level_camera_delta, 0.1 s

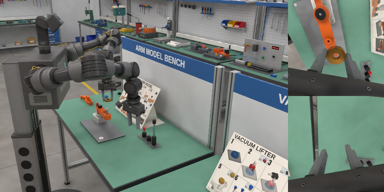R -54 658 1304, 0 100 0, -75 0 66, 44. L -242 694 1750, 0 100 0, 100 0 6, 43. Base. Camera 907, 0 36 93, 100 0 0

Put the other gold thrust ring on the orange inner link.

R500500500 L498496463500500500490 B500500500
